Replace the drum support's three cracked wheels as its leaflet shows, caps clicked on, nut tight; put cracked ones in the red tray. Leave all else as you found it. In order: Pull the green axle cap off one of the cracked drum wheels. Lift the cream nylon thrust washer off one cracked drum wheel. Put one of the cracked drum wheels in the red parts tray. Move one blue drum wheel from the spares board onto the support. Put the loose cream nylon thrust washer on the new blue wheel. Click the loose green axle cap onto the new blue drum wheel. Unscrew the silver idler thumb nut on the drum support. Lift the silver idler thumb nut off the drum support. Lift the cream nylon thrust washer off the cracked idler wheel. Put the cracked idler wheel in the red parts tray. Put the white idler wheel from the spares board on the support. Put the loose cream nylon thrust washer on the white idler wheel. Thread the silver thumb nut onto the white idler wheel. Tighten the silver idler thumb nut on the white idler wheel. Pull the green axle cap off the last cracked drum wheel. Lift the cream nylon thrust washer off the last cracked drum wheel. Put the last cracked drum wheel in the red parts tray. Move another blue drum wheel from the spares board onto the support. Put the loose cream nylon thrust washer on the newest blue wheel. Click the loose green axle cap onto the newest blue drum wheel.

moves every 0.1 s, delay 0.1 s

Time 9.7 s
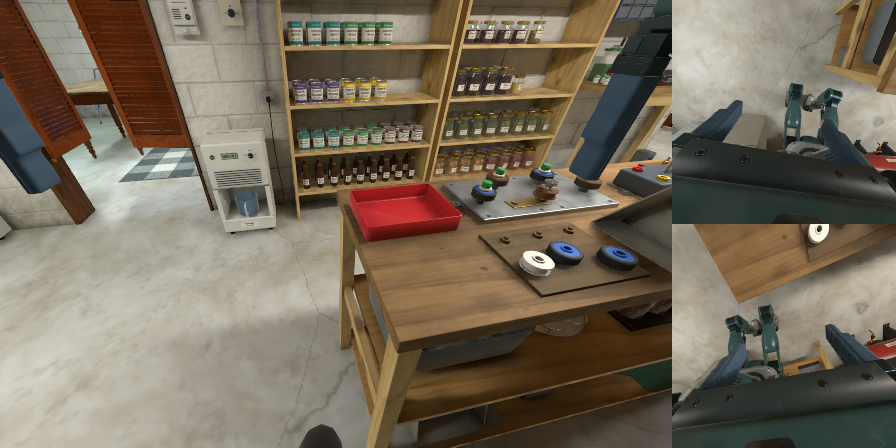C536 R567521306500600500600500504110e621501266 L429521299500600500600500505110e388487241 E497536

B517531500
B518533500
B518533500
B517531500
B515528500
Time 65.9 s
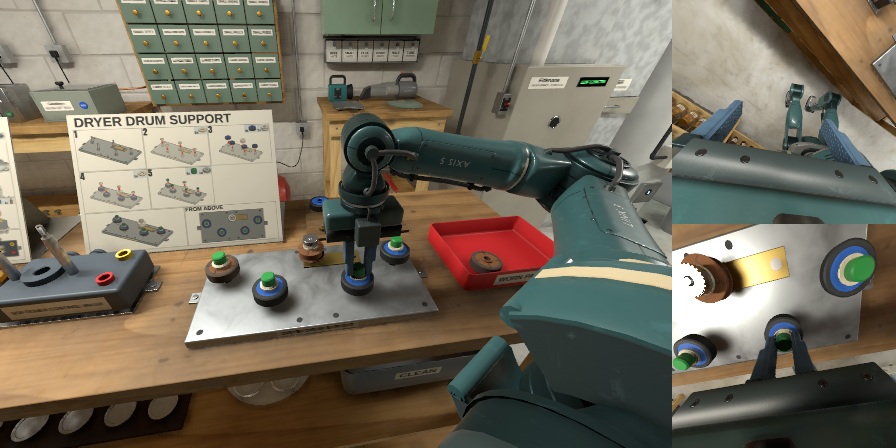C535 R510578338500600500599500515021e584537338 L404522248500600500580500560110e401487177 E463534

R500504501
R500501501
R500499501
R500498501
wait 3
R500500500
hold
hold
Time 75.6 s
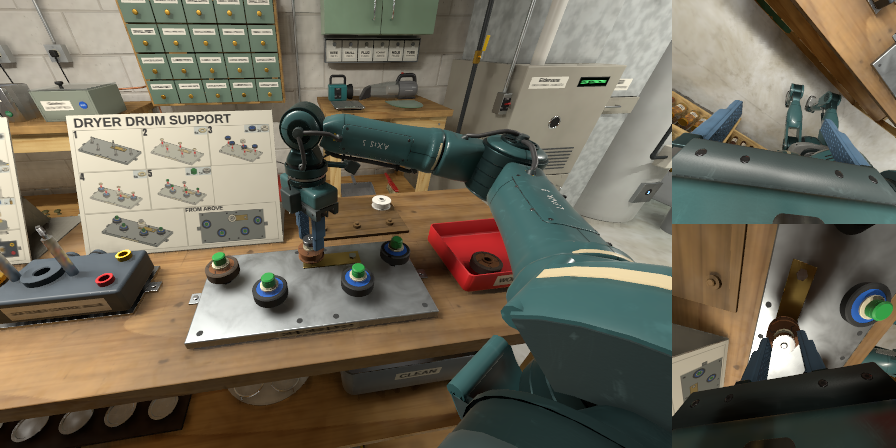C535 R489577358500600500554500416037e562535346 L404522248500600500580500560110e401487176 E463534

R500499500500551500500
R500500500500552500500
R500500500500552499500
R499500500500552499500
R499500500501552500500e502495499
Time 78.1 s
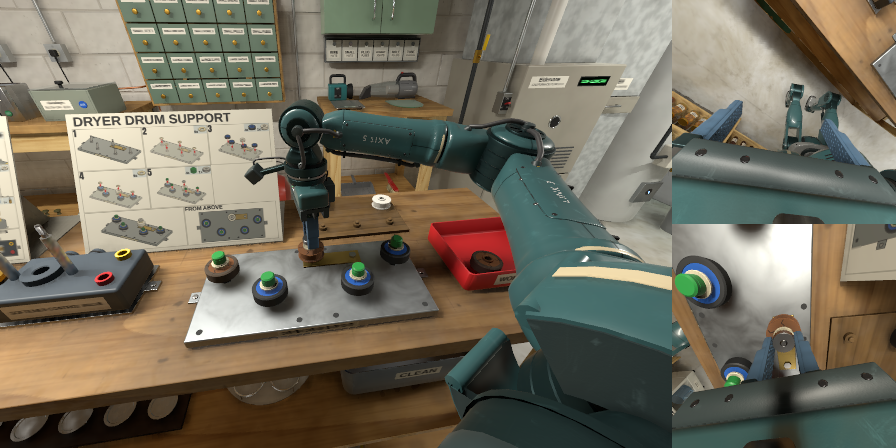C535 R489577358500600500471500596028e562532346 L404521248500600500580500560110e401487176 E463534

R499500500500458500500e500499500
R499500500500450500500
R500500500500449501500
R500500499500448501500
R500499499500448501500
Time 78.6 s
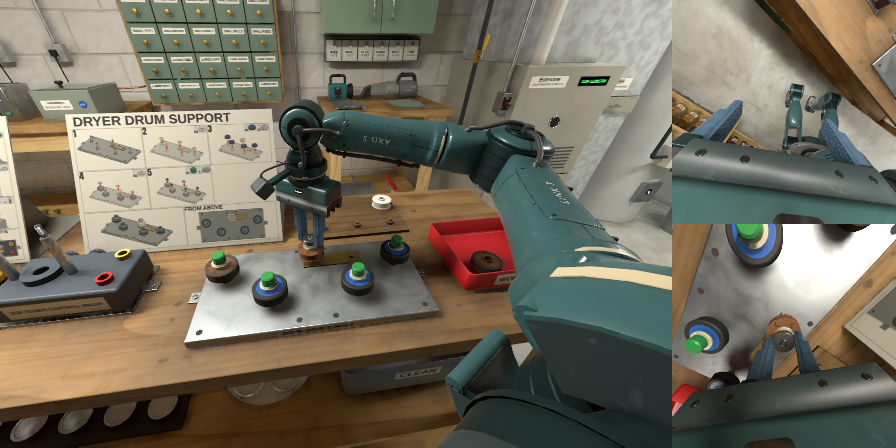C535 R489577358500600500411500545028e562532346 L405521248500600500580500560110e401487176 E463534

R500499499500448501500
R500499499500448501500e500500500
R501499499500448501500
R501499499500448501500
R501499499499448501500
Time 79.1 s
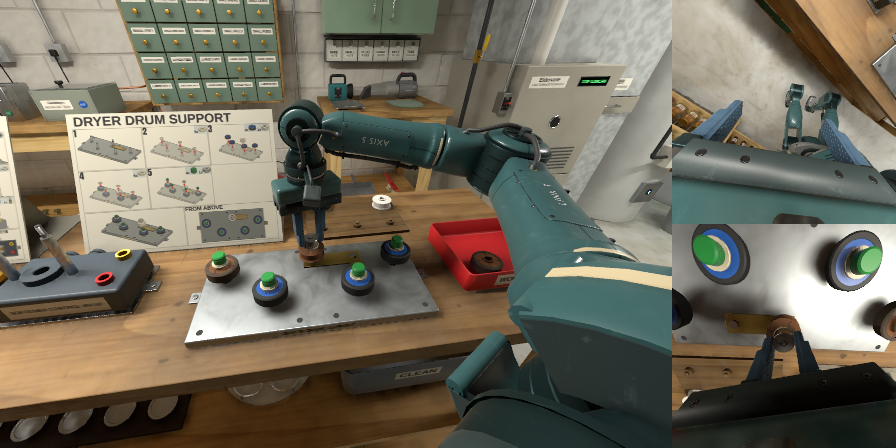C535 R489577358500600500413500450028e561534346 L405521248500600500580500560110e401487176 E463534

R501499499499448501500e500500500
R502499499499448501500
R502499499499448500500
R502499500499448500500
R502499500499448500500
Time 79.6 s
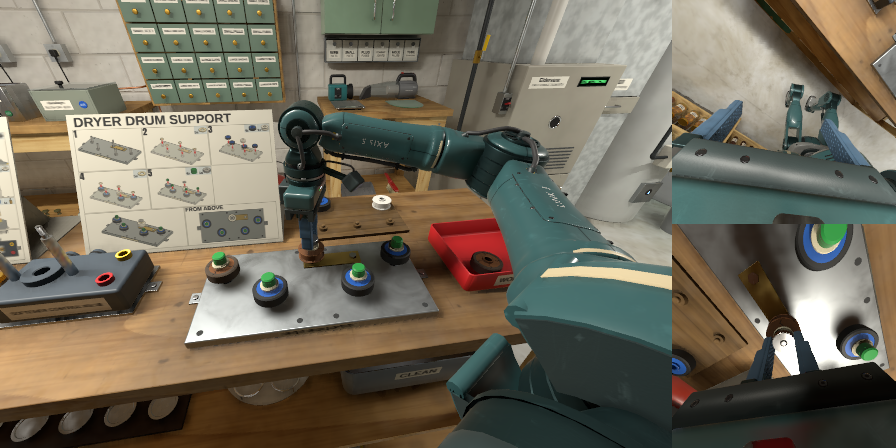C535 R488577358500600500495500400028e561535346 L404522248500600500580500560110e401487176 E463534

R502499500499449500500e500500500
R502499500500449500500
R502499501500448500500
R502499501500448500500
R502499501500449500500e500500500
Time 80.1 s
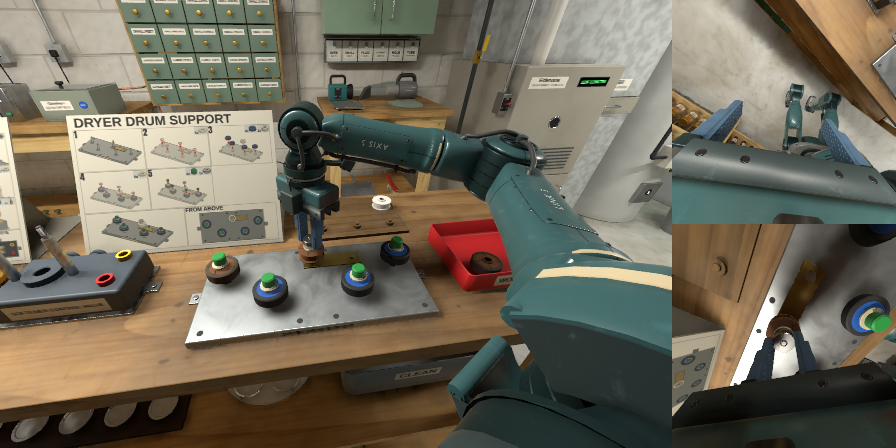C535 R488577357500600500580500441028e561536347 L404522248500600500580500560110e401487176 E463534

R502499501500448500500
R501499502500448500500
R501499502500449500500
R501499502500448501500e502497499
R501499502500448501500
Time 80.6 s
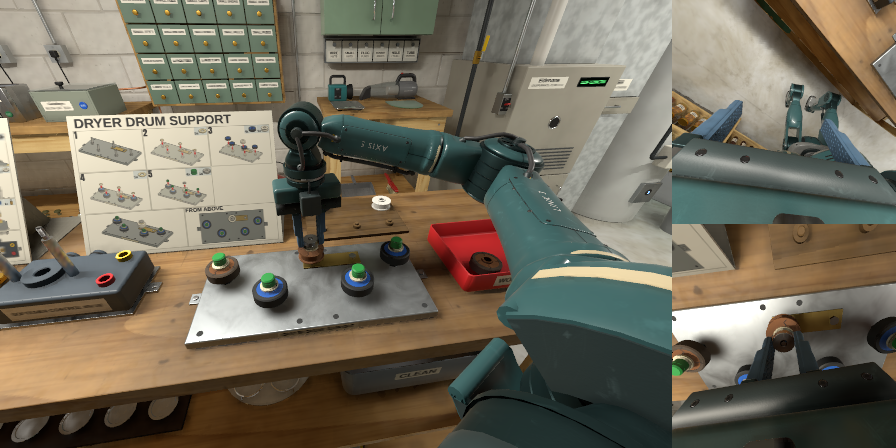C535 R489577357501600500594499534028e561537347 L404522248500600500580500560110e401487176 E463534

R500499502500449501500
R500499501500452501500
R500499501500470501500
R500499501500490501500
hold
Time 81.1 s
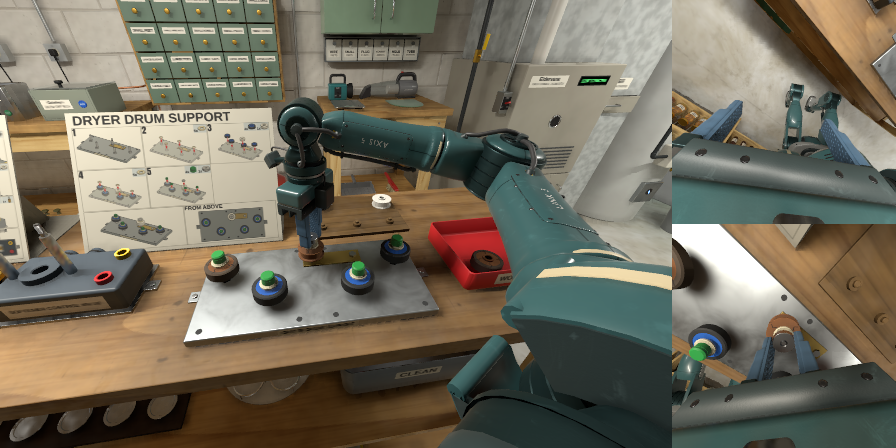C535 R489576357501600500545499590028e561536346 L405521248500600500580500560110e401487177 E463534

hold
R500499501500500501510
R500499501500500501509
hold
hold
R499500500500512500500
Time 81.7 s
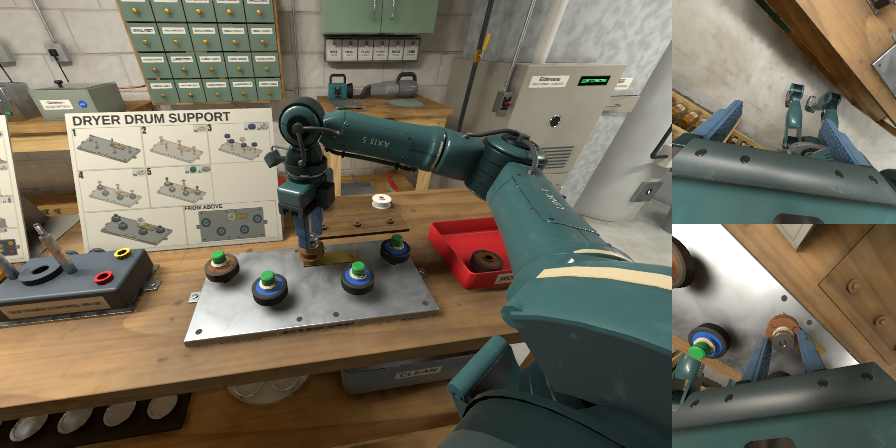C535 R489576358500600501544500590037e561536346 L404521248500600500580500560110e401487176 E463534

R499501500500533500500
R500501500499547499500
R500500500499551499500
R500500500500552500500e500497500
R500500500500552500500
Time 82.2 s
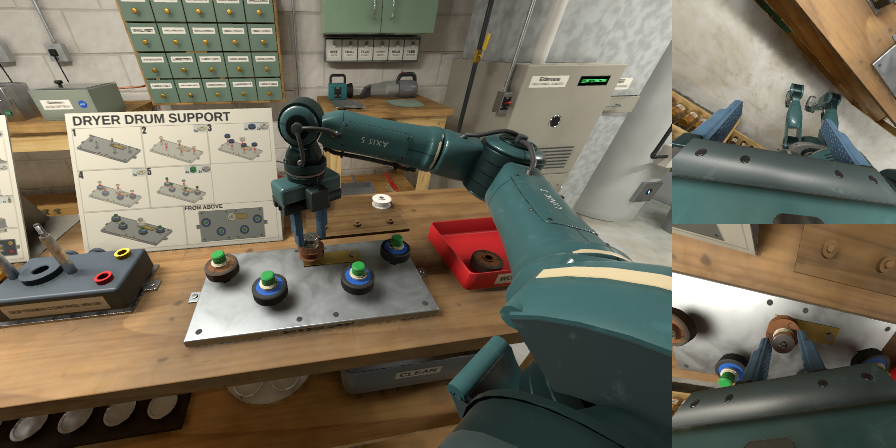C535 R489576358500600500588500547037e561536347 L404521248500600500580500560110e401487176 E463534

R501500500500552500500
R500500500500552499500
R500500500500552499500e499497500
R500500500500552500500
R500500500500552500500
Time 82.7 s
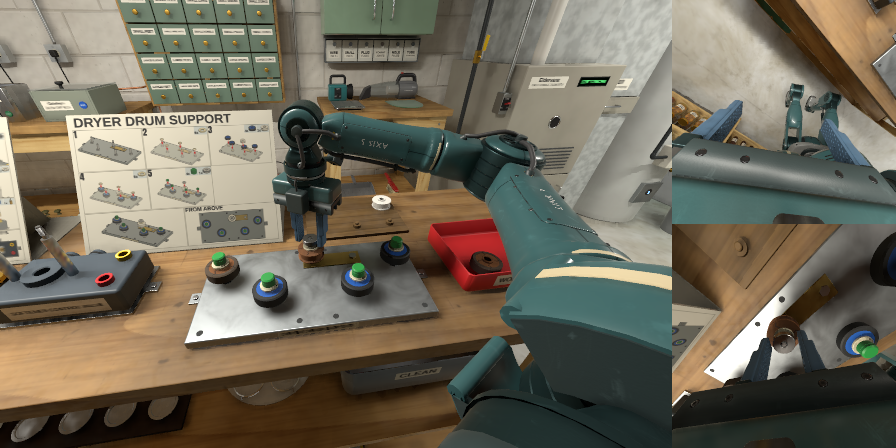C535 R489577358500600500588499452037e561536346 L404522248500600500580500560110e401487176 E463534

R500500500500551500500
R499500500500552500500e502495499
R500500500500552500500
R500499500500552500500
R500500500499551500500
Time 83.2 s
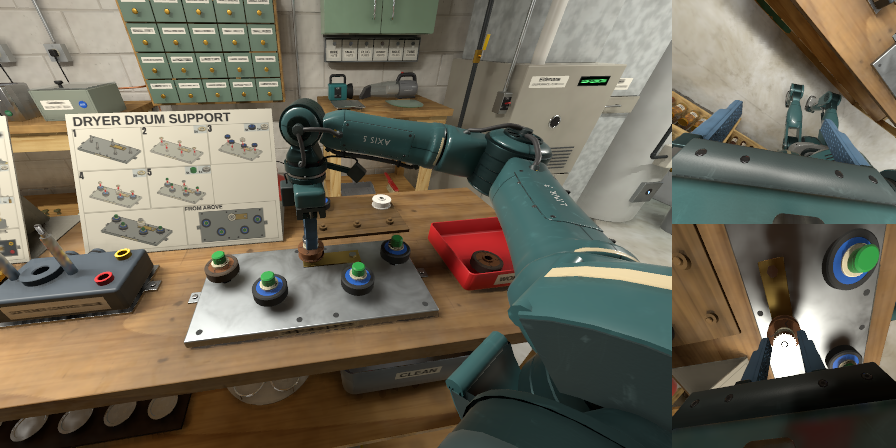C535 R489576358499600500508500400037e562534346 L404521248500600500580500560110e401487176 E463534

R500500500499551499500
R500500500500552499500
R500500500500552499500
R500500500500552500500
R500500500500552500500e502495499
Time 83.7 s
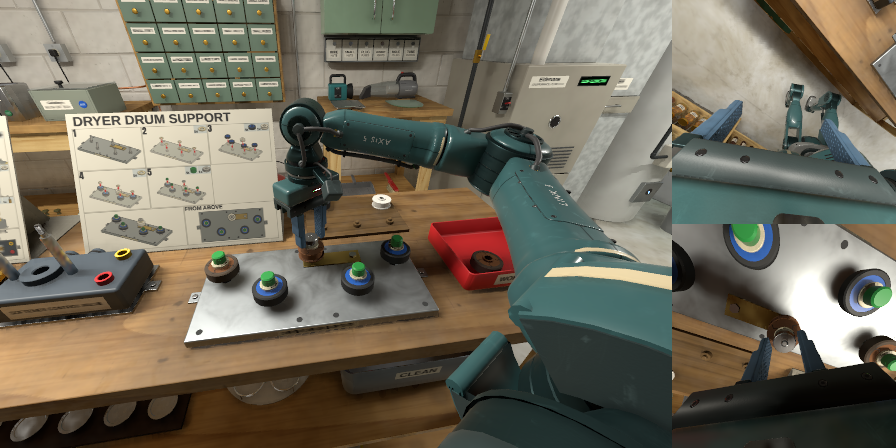C535 R489576358499600500421499438037e562534346 L405521248500600500580500560110e401487176 E463534

R500500500500552499500
R500500500500552499500
R500500500500551500500
R500500500500551500500
R500500500499552499500
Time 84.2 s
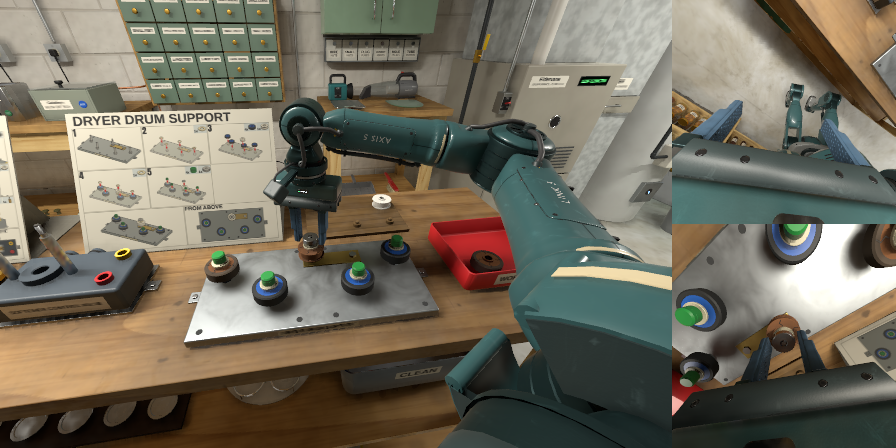C535 R489576358499600501405499532037e562532346 L404521248500600500580500560110e401487176 E463534

R500500500499552499500
R500500500500552500500e499497500
R500500500500540500500
R500500500500519500500
hold
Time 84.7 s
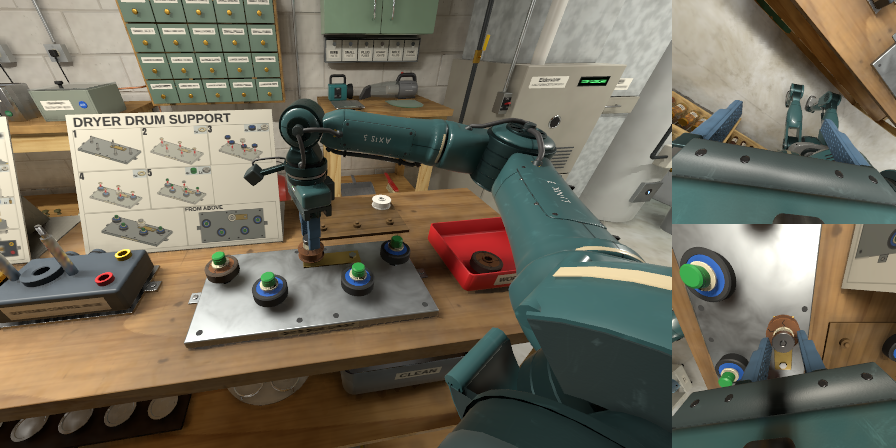C535 R489577358499600500468499595037e562532346 L405521248500600500580500560110e401487176 E463534

hold
R500500500500500500463
hold
hold
hold
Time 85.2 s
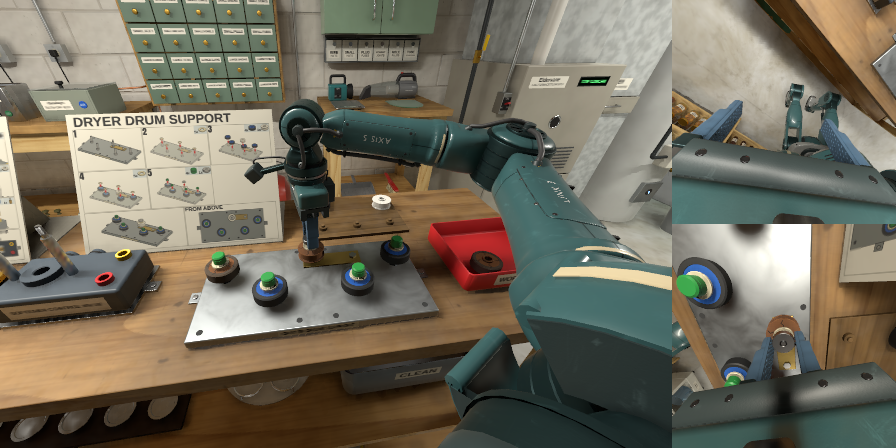C535 R489577358499600500472500596029e562532346 L404521248500600500580500560110e401487176 E463534

R500500501500496500500
R500500501500478500500
R500500500500459500500
R500500500500450500500e500500500
R500500500500448501500
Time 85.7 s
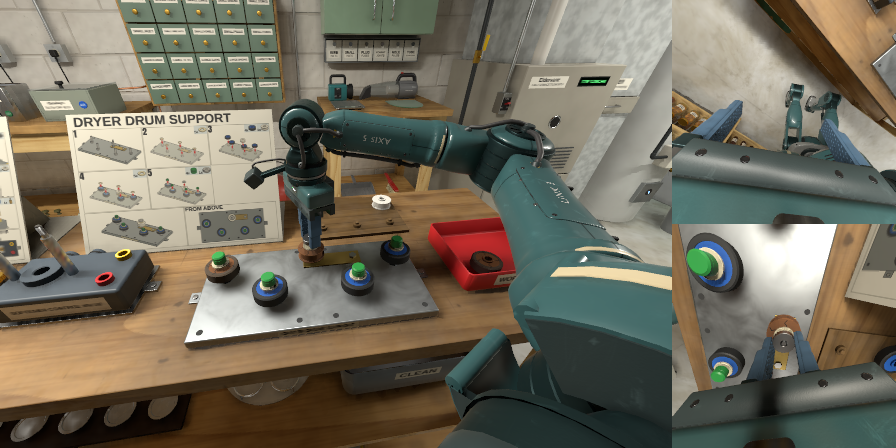C535 R489577358500600500443500582028e562532346 L404521248500600500580500560110e401487176 E463534

R500500500500447501500
R500500500500448501500
R500500500500448501500
R500500500500448501500e500500500
R501500500500448501500
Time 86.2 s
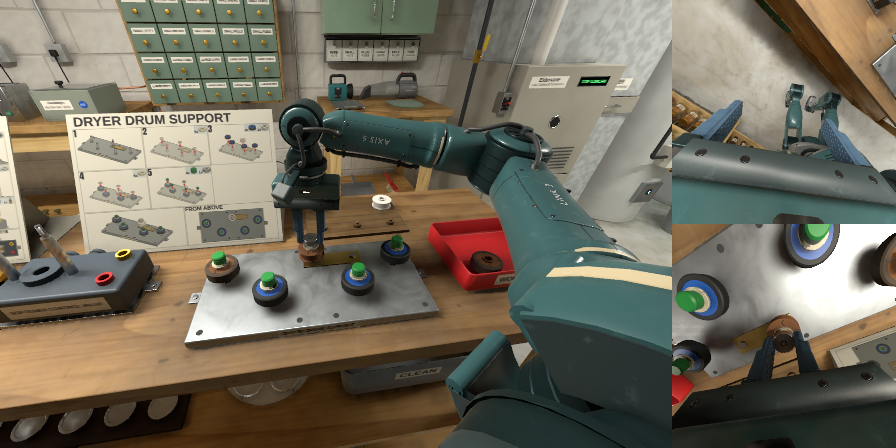C535 R489577358500600500400500497028e562533346 L404521248500600500580500560110e401487176 E463534

R501500500500448501500
R501500500500448501500
R501500500500448501500
R501500500499448501500e500500500
R501500500499448501500
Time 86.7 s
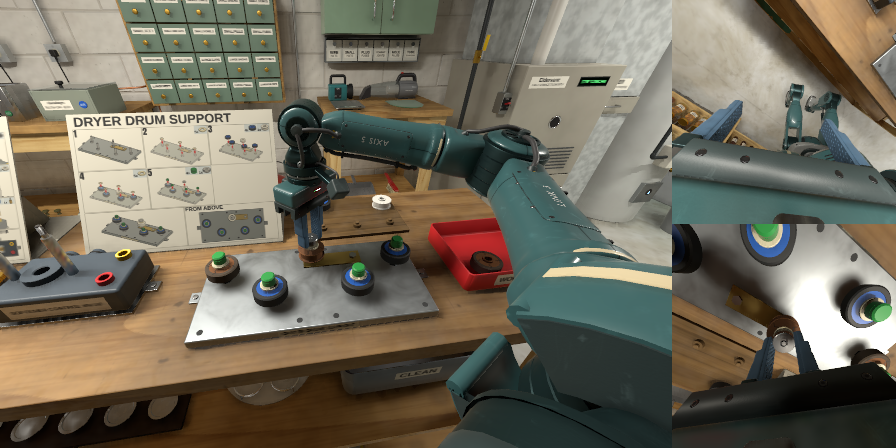C535 R489577358500600500448500415028e561534346 L405522248500600500580500560110e401487176 E463534

R501500500499448501500
R501500500499448501500
R501500500499449500500
R501500501499448500500e499499500
R501500501500448500500
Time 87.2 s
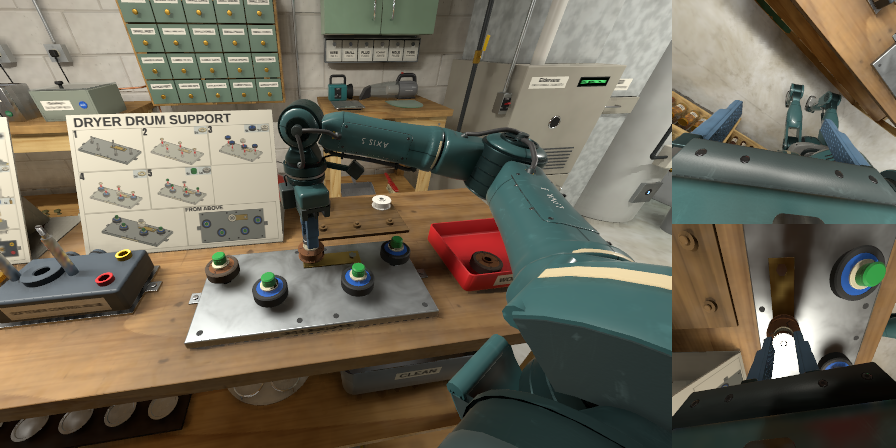C535 R488577358500600500542500409028e561535346 L404522248500600500580500560110e401487176 E463534

R501500501500449500500
R501500501500449500500
R501500501500448500500
R501500501500448500500
R501500501500448500500e500500500
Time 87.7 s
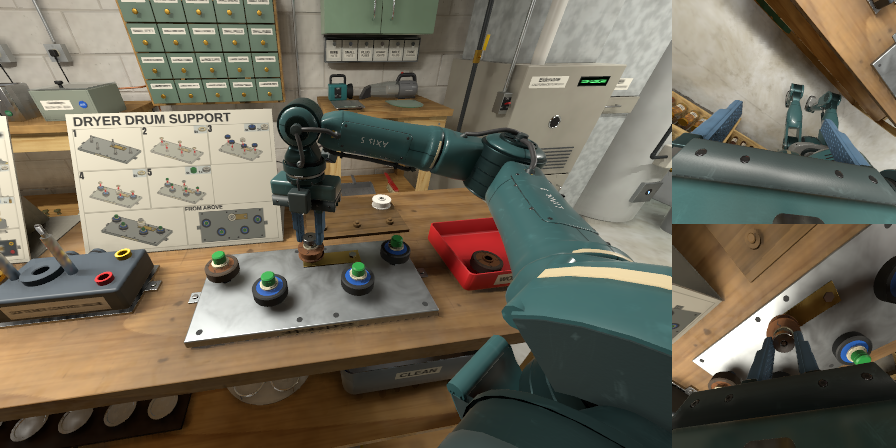C535 R489576357501600500599499485028e561536347 L404521248500600500580500560110e401487176 E463534

R501500501500448500500
R501500501500448501500
R501500501500448501500
R500500501500452500500e500499500
R500500501500470500500
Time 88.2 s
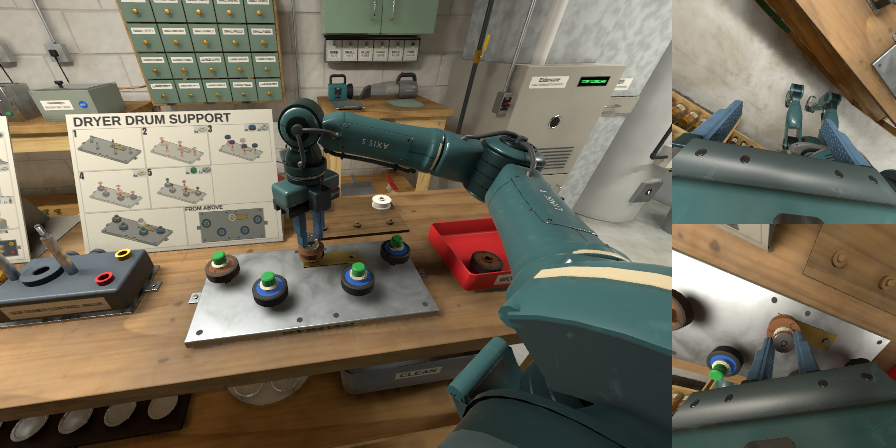C535 R489576358500600501566499575028e561537347 L405521248500600500580500560110e401487176 E463534

hold
hold
hold
R500500501500500500510
hold
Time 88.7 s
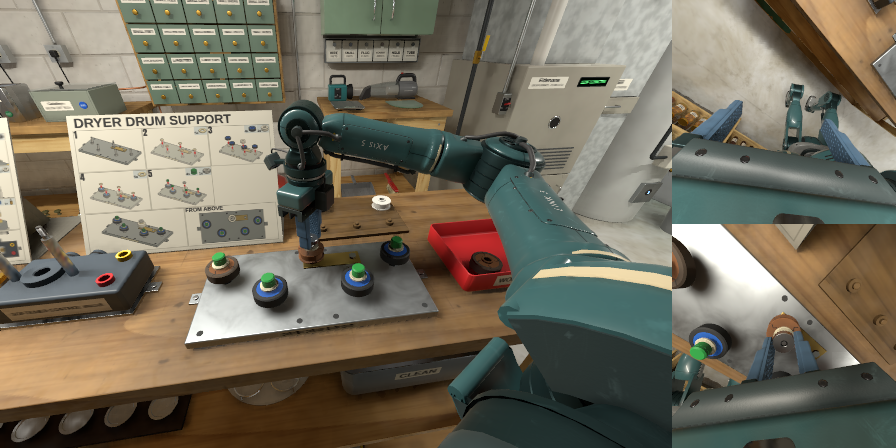C535 R489577358500600501544499590028e561537347 L404522248500600500580500560110e401487176 E463534

hold
hold
R500500500500504500500
R500500500500522500500
R501500500500542500500
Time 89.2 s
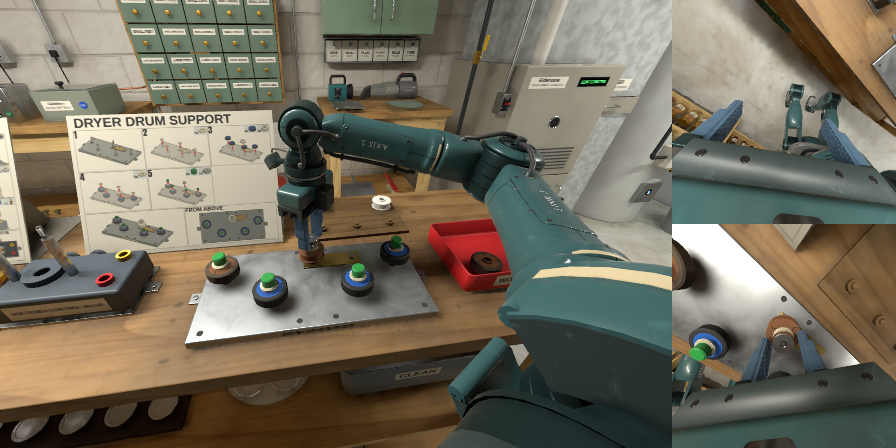C535 R489577358500600501546499589038e561537347 L404522248500600500580500560110e401487176 E463534

R501500500500550500500
R500500500500551500500
R500500500500552500500e499497500
R500500500500552499500
R500500500500552499500
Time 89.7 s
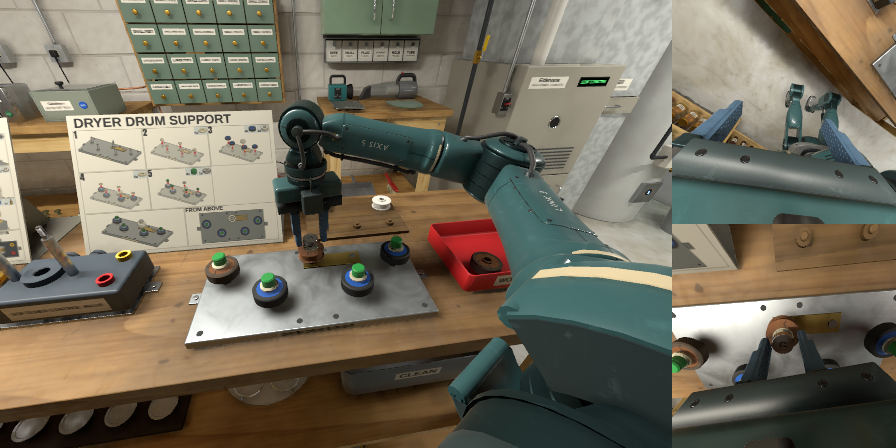C535 R489577358500600500598499519038e561537346 L405522248500600500580500560110e401487176 E463534

R500500500500552500500
R500500500500552500500e502495499
R500500499500551500500
R500499499500551500500
R500500500500552500500
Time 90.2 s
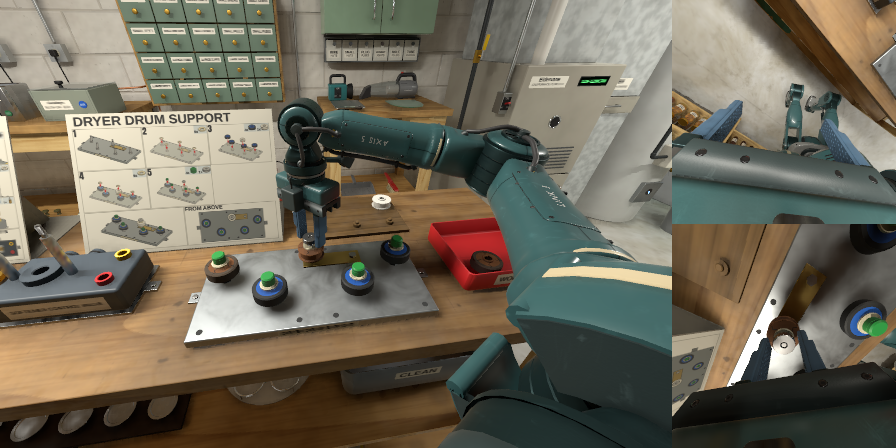C535 R489576358501600500570499429038e561534346 L404521248500600500580500560110e401487176 E463534

R500500500500552500500
R500500500500552499500
R500500500500552499500
R499500500500551500500
R499500500500552500500e502495499
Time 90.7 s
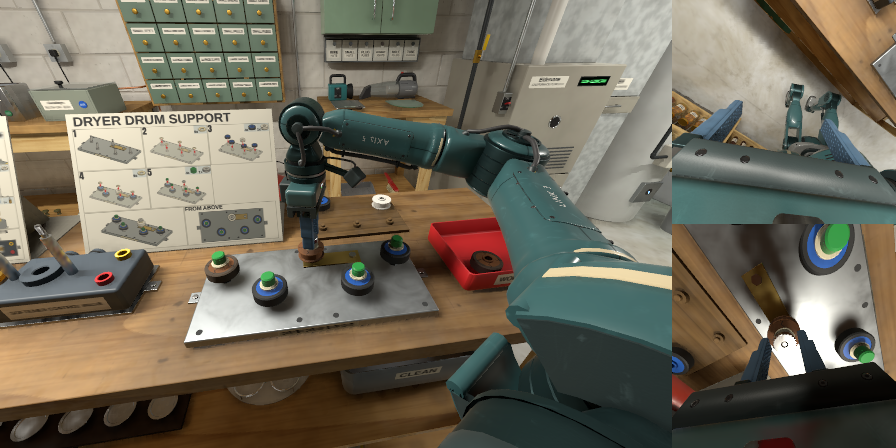C535 R489576358500600499479499402038e561534346 L405521248500600500580500560110e401487176 E463534

R500500500500552499500
R500500500500552499500
R500500500500551500500
R500500500500551500500
R500500500500552499500
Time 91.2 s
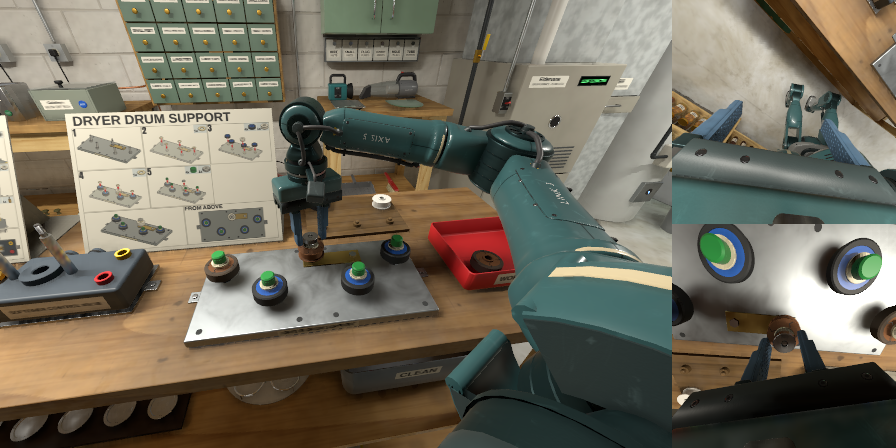C535 R489576358499600499407499464038e562533346 L404521248500600500580500560110e401487176 E463534

R500500500500552499500
R500500500500552500500e502495499
R500500500500552500500
R500500500500552499500
R500500501500552499500
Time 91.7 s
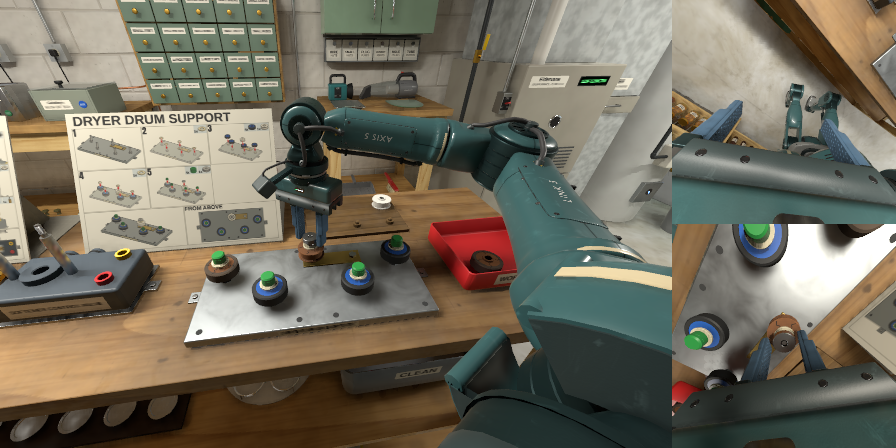C535 R489576358499600500419499558038e562531346 L405521248500600500580500560110e401487176 E463534

R500500501500548499500
R500500500500530500500
hold
R500500500500501500500
hold
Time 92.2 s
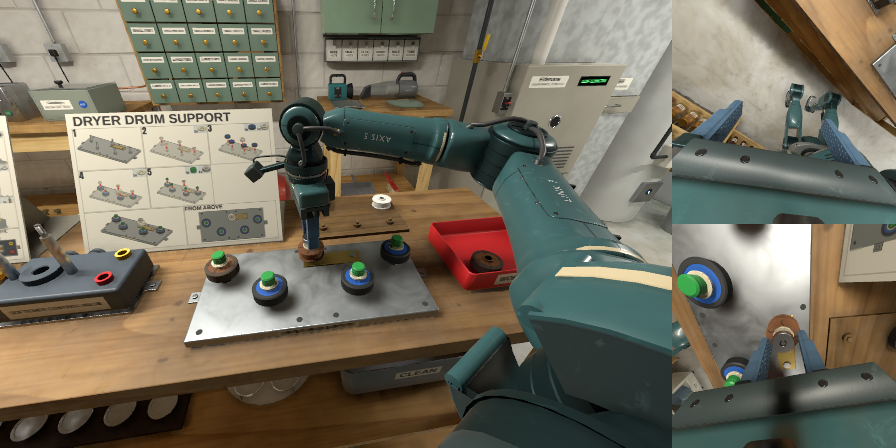C535 R489576358499600501472499596038e562531346 L404521248500600500580500560110e401487176 E463534

R500500500500500500462
hold
hold
hold
R500500501500496500500
R500500501500478500500
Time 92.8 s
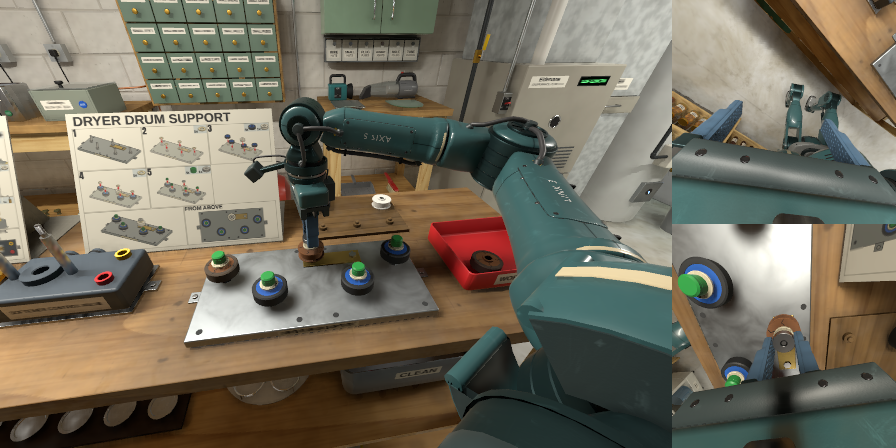C535 R489576358499600500472499596028e562531346 L404521248500600500580500560110e401487176 E463534

R500500500500459500500
R500500500500450500500
R500500500500448500500e500499500
R500500500500448501500
R500500500499448501500
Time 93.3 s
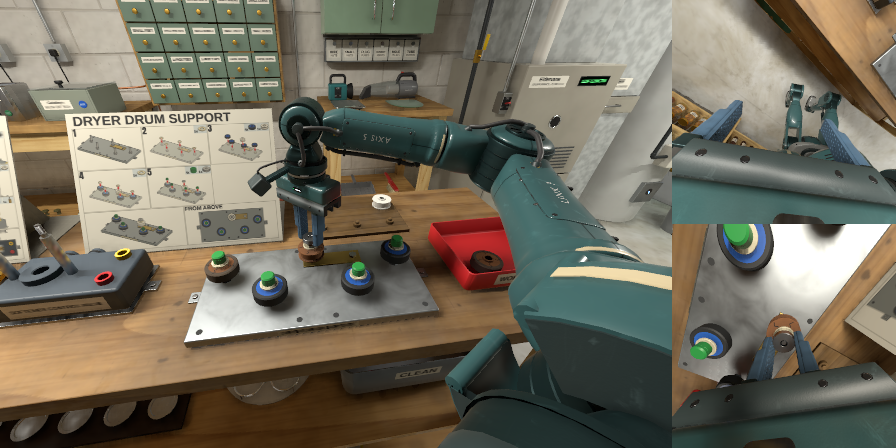C535 R489576358500600500416500554028e562532346 L405521248500600500580500560110e401487176 E463534

R501500500499448500500
R501500500500448501500
R501500500500448501500
R501500500500448501500e500500500
R501500500499448501500
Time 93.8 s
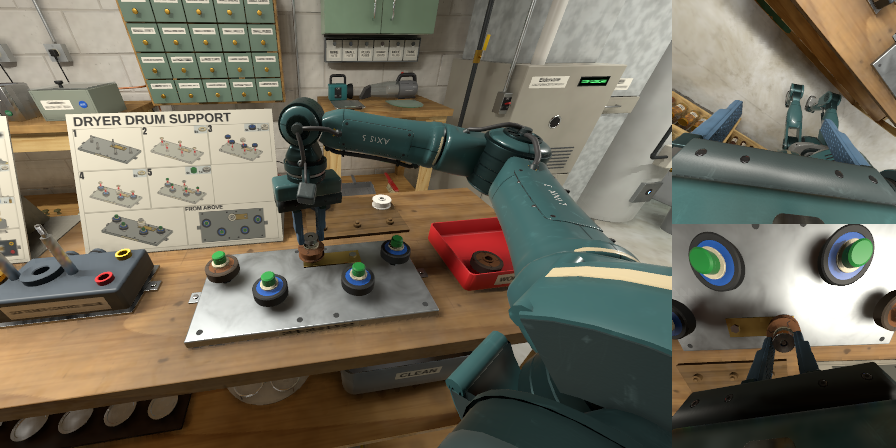C535 R489576358500600499409500458028e561534346 L405521248500600500580500560110e401487176 E463534

R501500500499449501500
R502500500499449501500
R502499500499448500500
R502499500499448500500e499499500
R502499500499448500500
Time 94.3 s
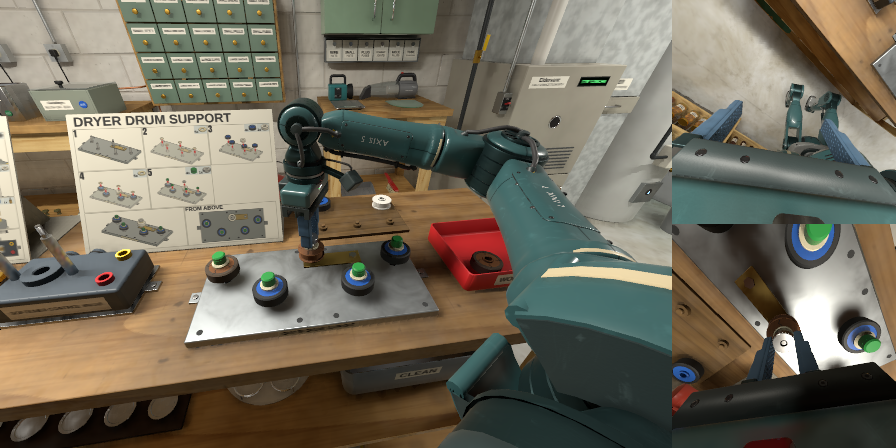C535 R489576358500600500484500401028e561535346 L405522248500600500580500560110e401487176 E463534

R502499500499448500500
R502499501499448500500
R502499501500448500500
R502499501500448500500e500499500
R502499501500448500500
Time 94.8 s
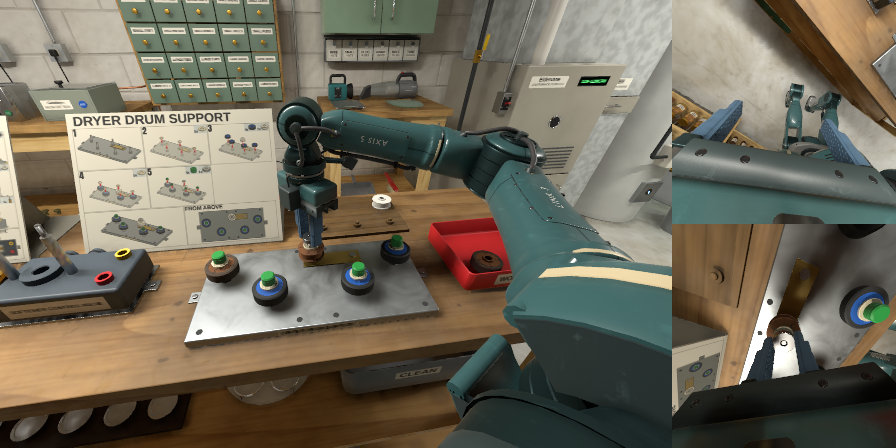C535 R488576357501600500574500433028e561535347 L405521248500600500580500560110e401487176 E463534

R502499501500449500500
R501499501500449500500
R501499501500448500500
R501499502500448501500e503498499
R501499501500448501500
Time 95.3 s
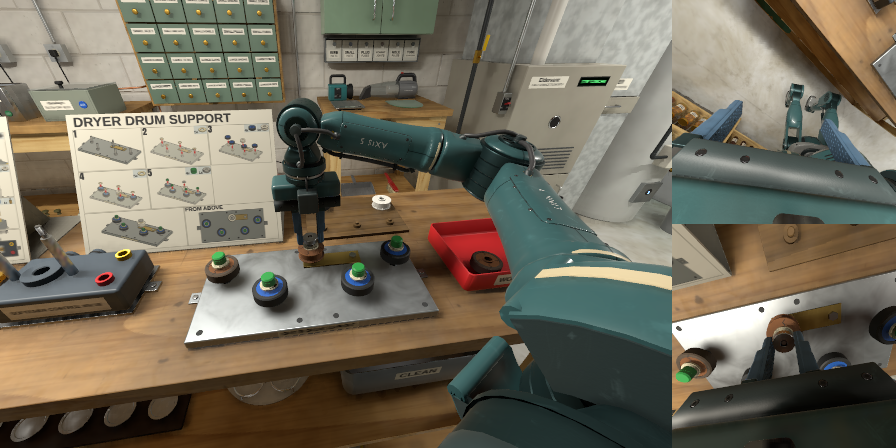C535 R489576357501600501597499525028e561536347 L404522248500600500580500560110e401487176 E463534

R501499501500449501500
R500499501500452500500
R500499501500470500500
hold
hold
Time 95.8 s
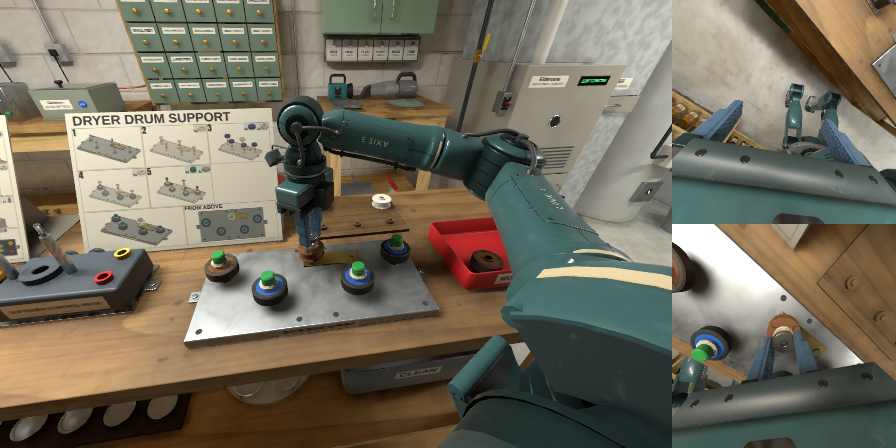C535 R489576357500600501545499589028e561536347 L404521248500600500580500560110e401487176 E463534

hold
R500499501500500500510
R500499501500500500509
hold
hold
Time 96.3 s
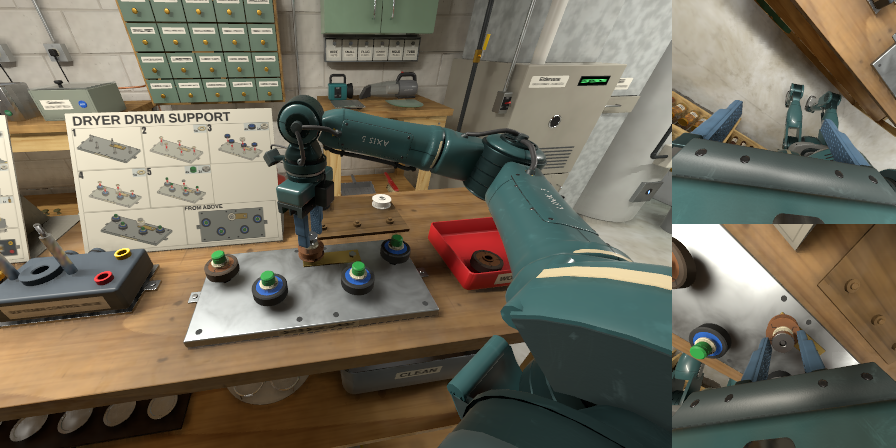C535 R489575358500600501544499590037e561536346 L404521248500600500580500560110e401487176 E463534

R500501500500512500500
R500501500500533500500
R500501500500547500500
R500500500500551500500e499496500
R500500500500552500500
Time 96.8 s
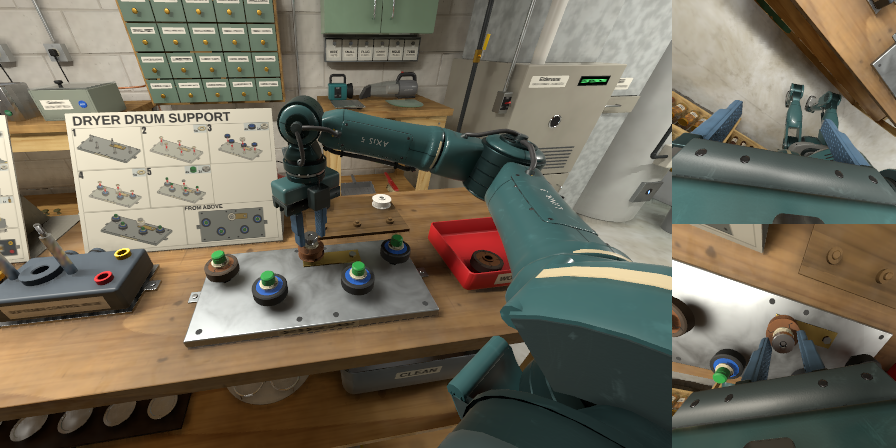C535 R489576358501600501583499555037e561536347 L405521248500600500580500560110e401487176 E463534

R500500500500552500500
R501500500500552499500
R500500500500552499500
R500500500500552500500
R500500500500552500500e503495499
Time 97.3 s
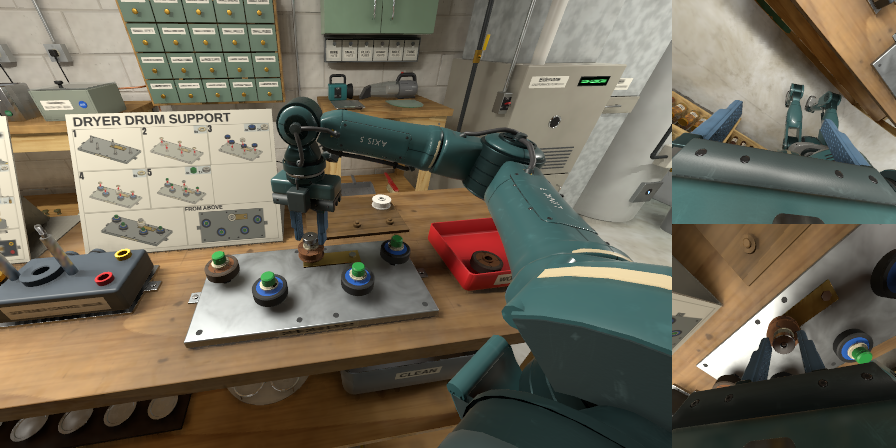C535 R489576358501600500592499461037e560535347 L404521248500600500580500560110e401487176 E463534

R500500500500551500500
R500499500500552500500
R500500500500552500500
R500500500500551499500
R500500499500552499500
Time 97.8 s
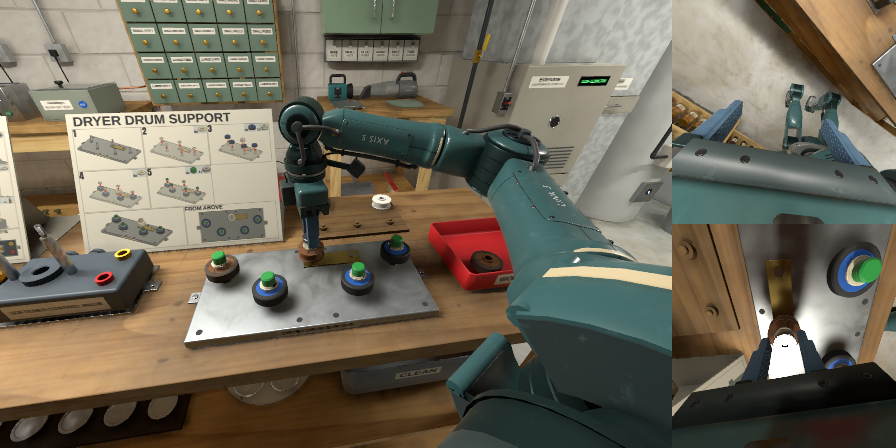C535 R489576358500600499518499402037e561534346 L404521248500600500580500560110e401487176 E463534

R500500499500552500500
R500500500500552500500
R499500500500551499500e502495499
R499500500500552499500
R500499500500552499500
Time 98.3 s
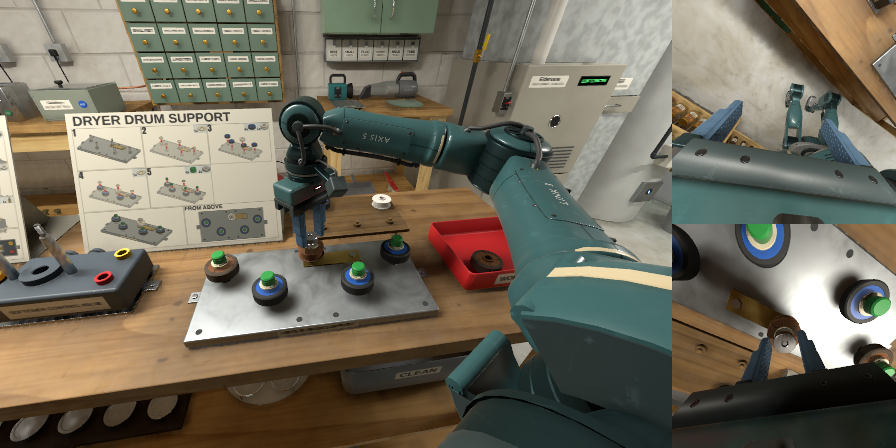C535 R489575358500600499428499431037e562533346 L404521248500600500580500560110e401487176 E463534

R500500501500551500500
R500500501500552500500
R500500500500552499500
R500500500500552499500
R500500500500552499500e500497500
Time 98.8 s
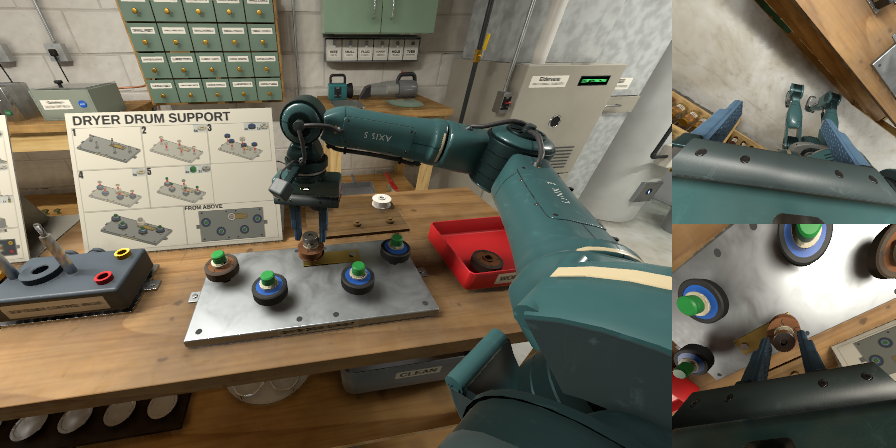C535 R489575358499600499403499523037e562532346 L405521248500600500580500560110e401487176 E463534

R500500500500551499500
R500500500500551499500
R500501500500552500500
R500500500500541500500
R501500500500519500500e501495499
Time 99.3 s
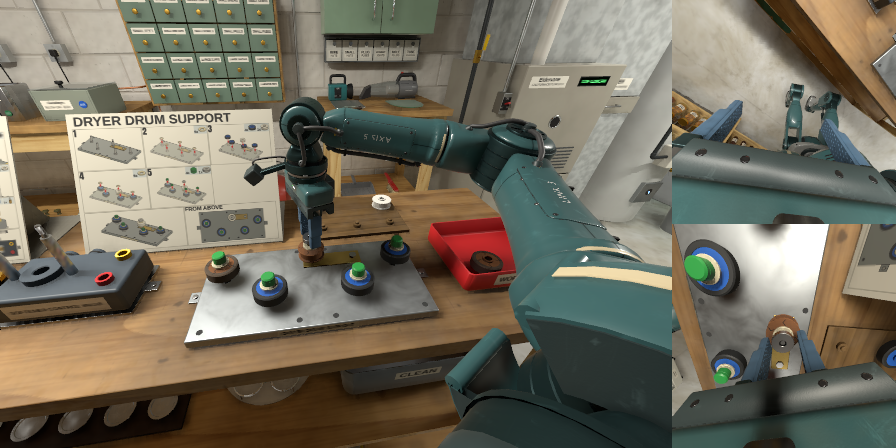C535 R489576358499600500463499593037e562532346 L404521248500600500580500560110e401487176 E463534

R500500500
R500499500500500500500
R500500500
R500500500500500500463
hold
hold
